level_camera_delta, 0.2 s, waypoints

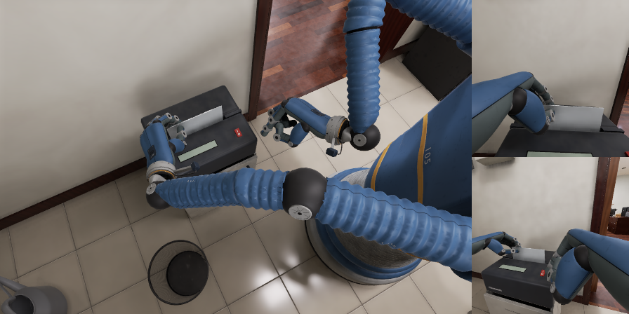R 115 861 474, -64 76 -4, -41 -30 86, 0, tips 37 70 129, 32 77 198, 10 70 120, -18 65 107. L -199 912 509, 30 71 64, 64 35 -68, 0, tips 33 -77 186, 40 -98 196, 7 -98 194, -22 -116 194. Camera 1593, 1 92 40, 100 -1 0

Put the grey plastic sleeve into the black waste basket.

R500500500500501500500t500500500i500500500m500500500r500500501 L500482500500499500500t502482490i499510497m500509496r500500500
